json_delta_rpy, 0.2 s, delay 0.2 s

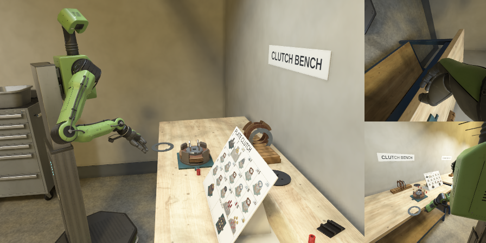R 282 -285 30, 41 -61 -68, 58 75 -33, 13, tips 15 33 125, 23 61 126, 7 61 125, -10 40 66. Base. Camera -281 -1542 646, 52 79 -32, 83 -56 -5

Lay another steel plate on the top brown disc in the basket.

{"arm": {"position": {"x": 0.1, "y": 5.0, "z": -3.9}, "rotation": {"roll": -9.0, "pitch": -0.5, "yaw": 10.4}}}
